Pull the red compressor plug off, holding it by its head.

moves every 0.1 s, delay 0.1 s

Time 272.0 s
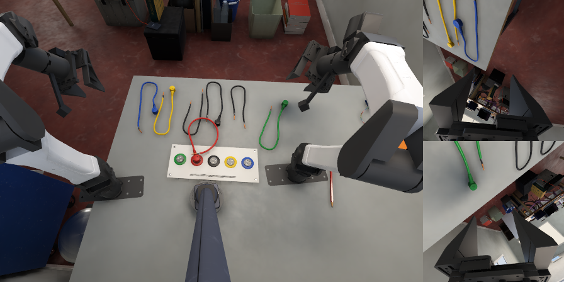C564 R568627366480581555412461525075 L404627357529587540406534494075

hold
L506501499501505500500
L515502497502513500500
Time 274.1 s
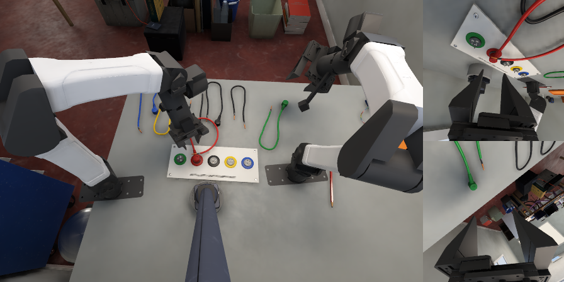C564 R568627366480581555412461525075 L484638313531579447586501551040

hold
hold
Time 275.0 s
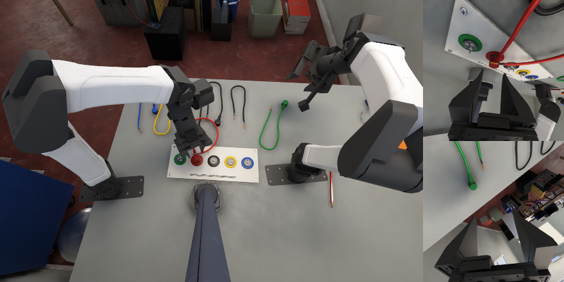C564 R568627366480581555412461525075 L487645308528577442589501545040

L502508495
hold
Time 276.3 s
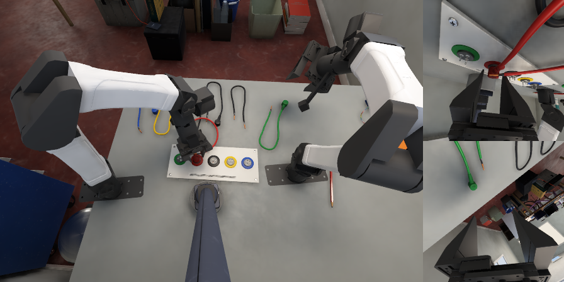C564 R568627366480581555412461525075 L487651307528576441590501544027

hold
L501502496
L500496496
L500490496
L501484496
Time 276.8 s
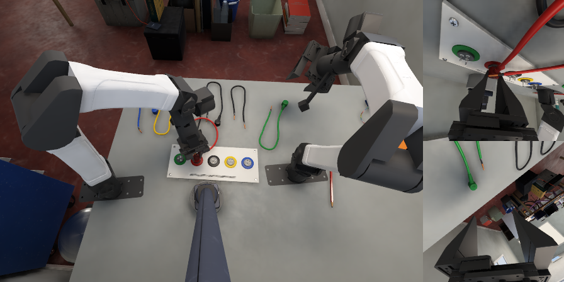C564 R568627366480581555412461525075 L487651307528576441590502545021

L501479496
L501474496
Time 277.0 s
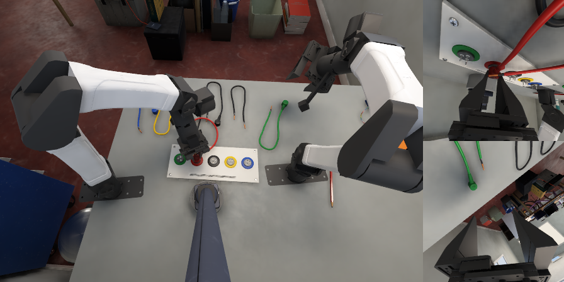C564 R568627366480581555412461525075 L487650307527576441590502544021

L502469496
L502464496
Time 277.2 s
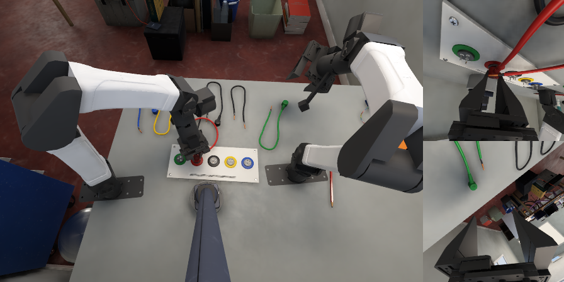C564 R568627366480581555412461525075 L487650307526577442590502543021

L502462496
L502467495
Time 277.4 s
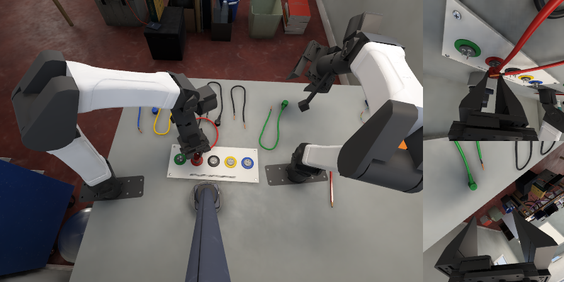C564 R568627366480581555412461525075 L487644308526577442590502544021

hold
hold
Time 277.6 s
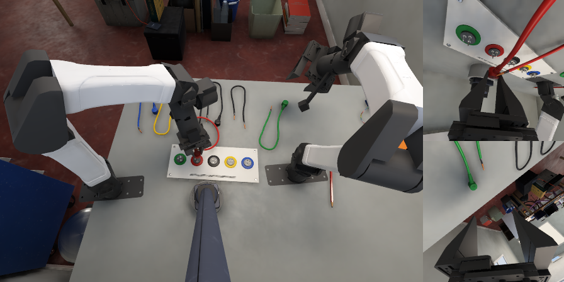C564 R568627366480581555412461525075 L487641307527577442590501544021

hold
hold
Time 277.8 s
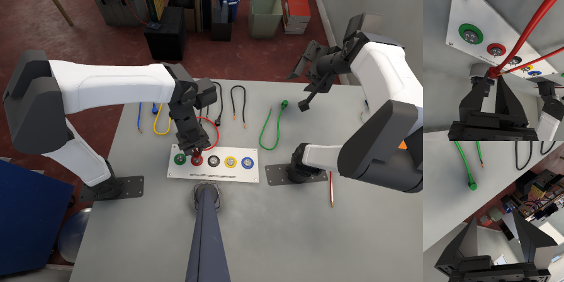C564 R568627366480581555412461525075 L487641307527576441590502544021

hold
hold
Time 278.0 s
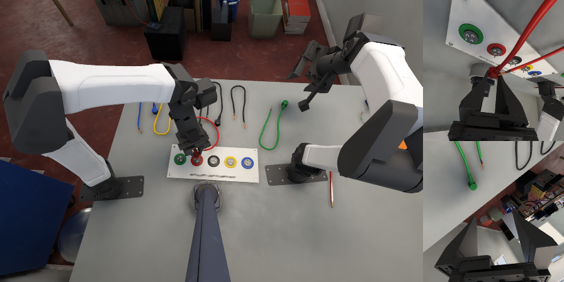C564 R568627366480581555412461525075 L487641307527576441590502544021

hold
hold
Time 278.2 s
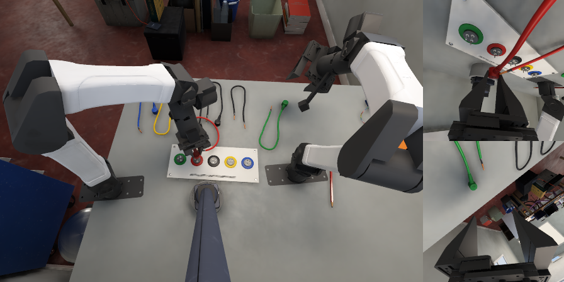C564 R568627366480581555412461525075 L487641307527576441590502544021

hold
hold
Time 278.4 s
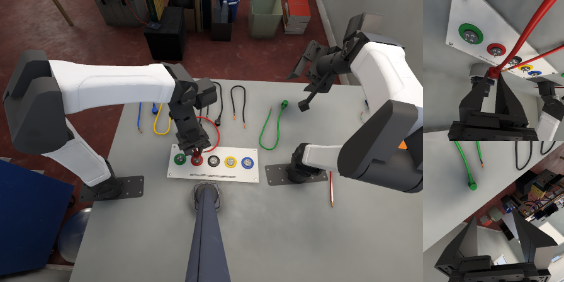C564 R568627366480581555412461525075 L487641307527576441590502544021

L494496490497502499500
L488498483497504499500
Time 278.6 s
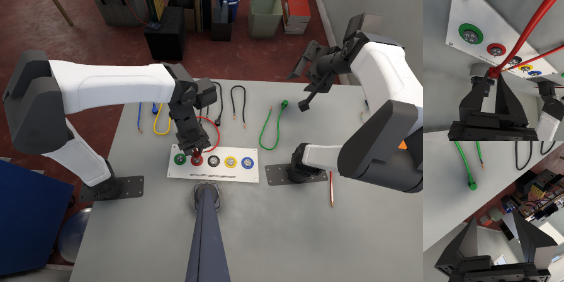C564 R568627366480581555412461525075 L487641306526576441590502543021

L482503478498507499500
L481508474499509499500
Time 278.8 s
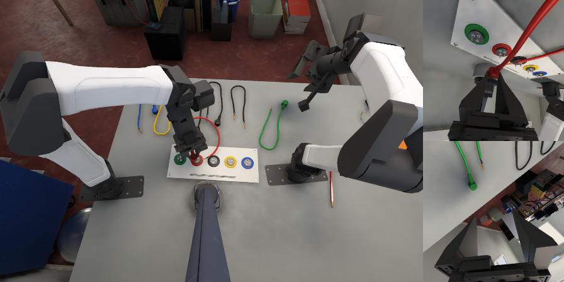C564 R568627366480581555412461525075 L484642304525576439591503541021

L483515476499510499500
L488521482500510499500
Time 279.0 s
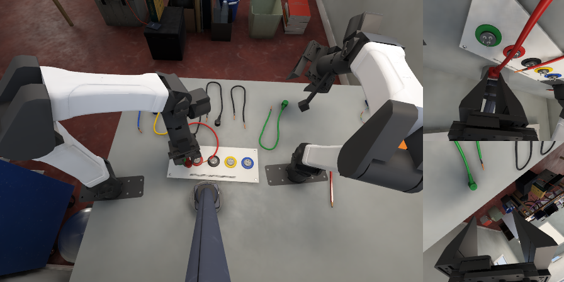C564 R568627366479581555412461525075 L480645298519575437594504533021

L493522489500509498500
L496519494500507499500
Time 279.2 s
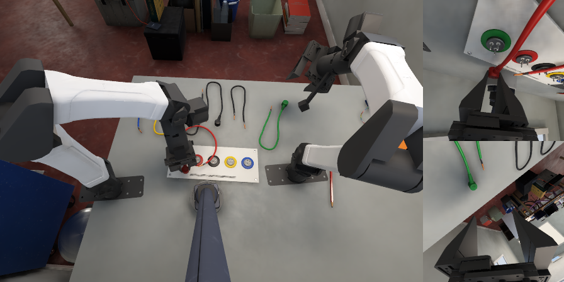C564 R568627366479581555412461525075 L478648296517575436596503529021

L498516497500505500500
L498514498
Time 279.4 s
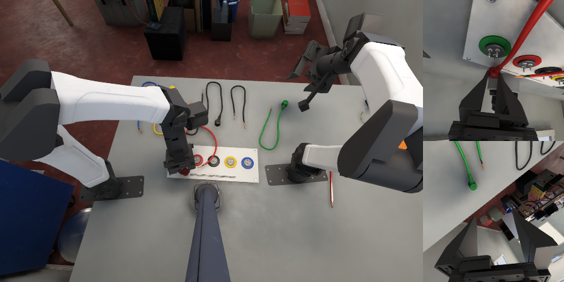C564 R568627366480581555412461525075 L478651295516575435597502526021

L498509499500503500500
hold
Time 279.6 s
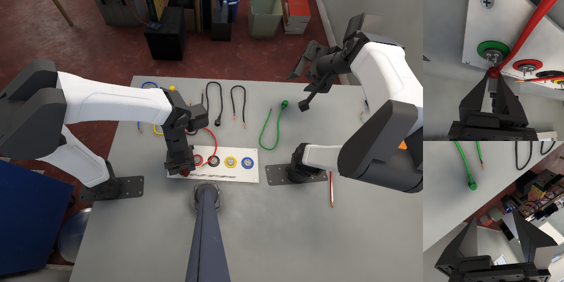C564 R568627366480581555412461525075 L478652295515575435597502525021

hold
L498507499500502501515
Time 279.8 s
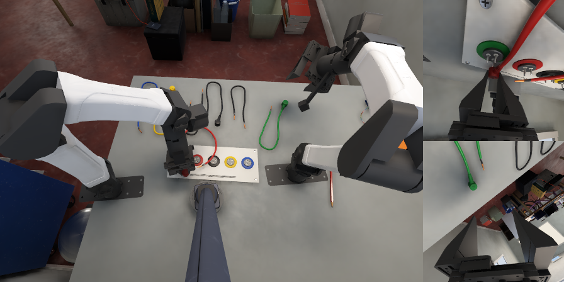C564 R568627366480581555412461525075 L478652295515575435597502524021

L498507499
hold
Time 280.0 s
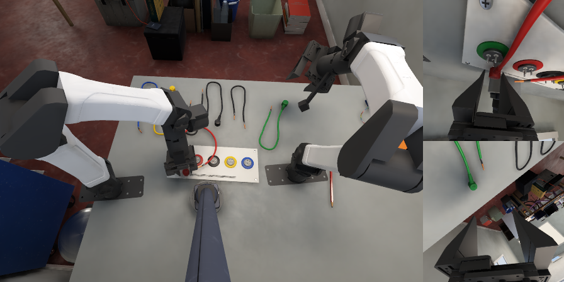C564 R568627366480581555412461525075 L478653295514574435597503524036

hold
L499503499
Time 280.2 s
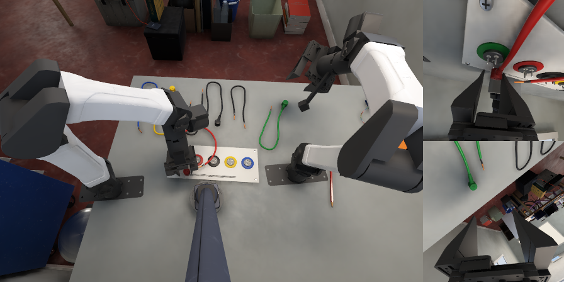C564 R568627366480581555412461525075 L478653295514574435597502524036

L499496499
L498487499501501500500
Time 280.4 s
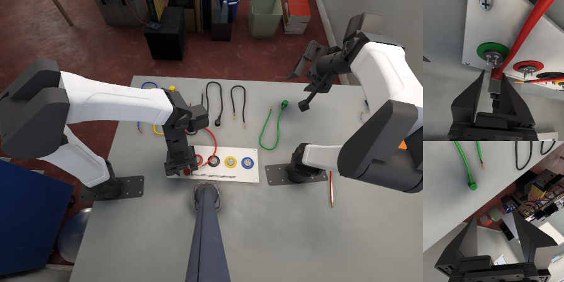C564 R568627366480581555412461525075 L478652295514574435597503524036

L497472500501498499500
L495459500502494498539
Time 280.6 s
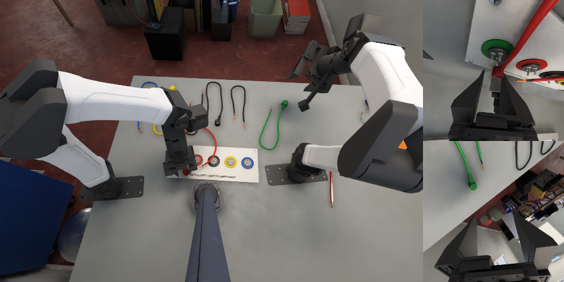C564 R568627366480581555412461525075 L477650294513574434597504525036

L490455498502491498500
L484458497501489499500
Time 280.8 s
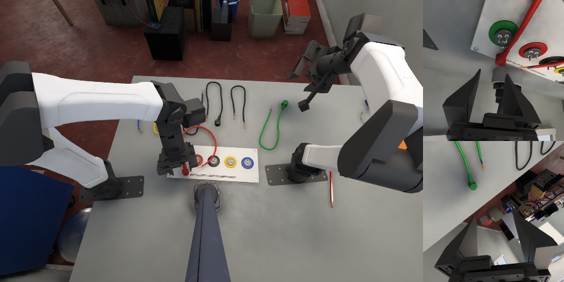C564 R568627366480581555412461525075 L475642294517575436596503528062

L481468498500488500500
L483478498499489500500
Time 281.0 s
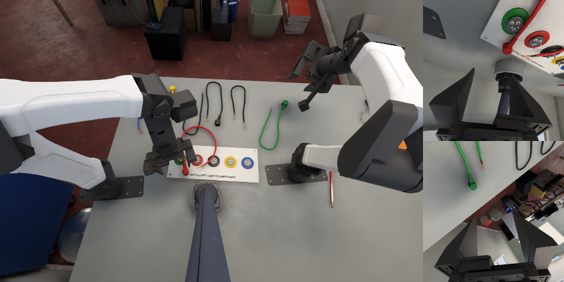C564 R568627366480581555412461525075 L472635294521575438594502535075

L490488498
L495494498499496500500
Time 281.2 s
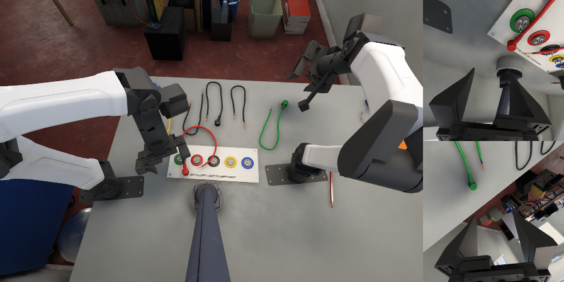C564 R568627366479581555412461525075 L469632294525575439591502541075

hold
hold
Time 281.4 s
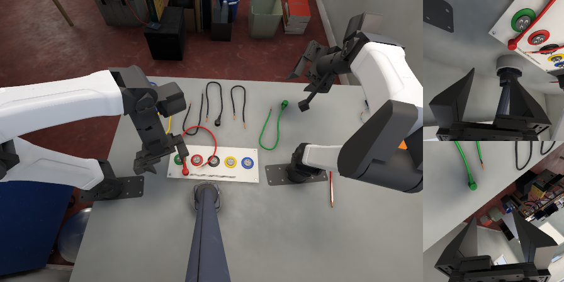C564 R568627366480581555412461525075 L469631294526576440591502541075

hold
hold
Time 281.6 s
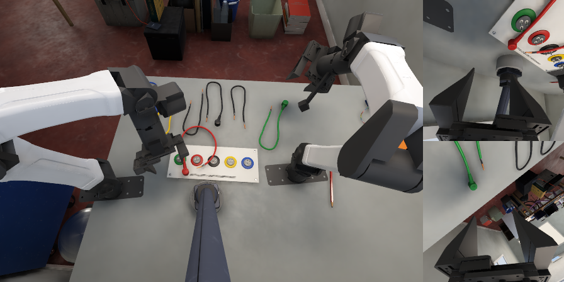C564 R568627366480581555412461525075 L469631294526576440591502542075

hold
hold
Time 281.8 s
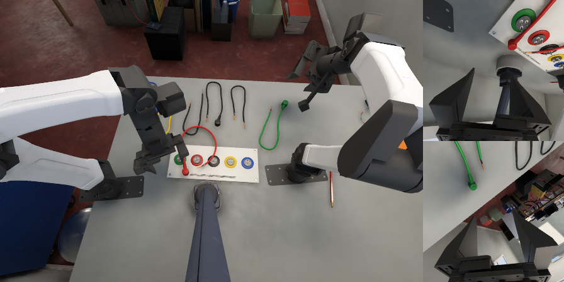C564 R568627366480581555412461525075 L469631294526576440591502542075

hold
hold
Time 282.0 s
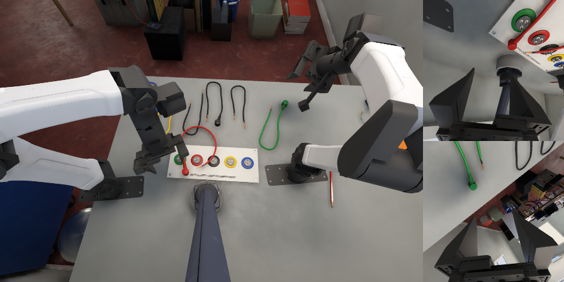C564 R568627366480581555412461525075 L469631294526576440591502542075

hold
hold
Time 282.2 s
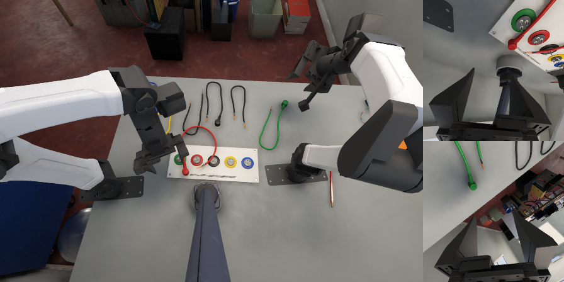C564 R568627366480581555412461525075 L469631294526576440591502542075

done
